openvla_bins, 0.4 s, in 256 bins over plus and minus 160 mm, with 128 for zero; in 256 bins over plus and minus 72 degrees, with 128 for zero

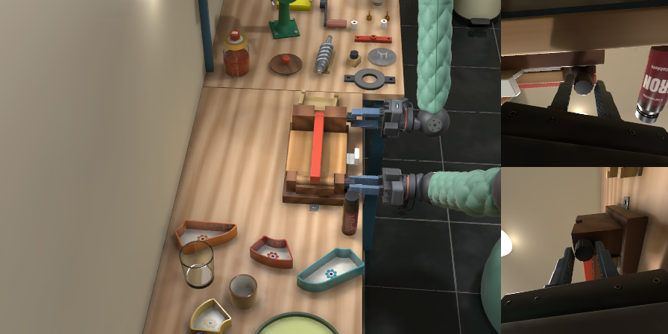R 288 -135 1970, -99 -5 10, 5 60 80, 34. L 266 44 1848, -99 -5 10, -11 48 -87, 34. Base. Camera 1420, -4 -70 -72

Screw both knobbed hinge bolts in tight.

128 128 128 205 132 120 79 128 128 129 207 132 120 79 128 128 128
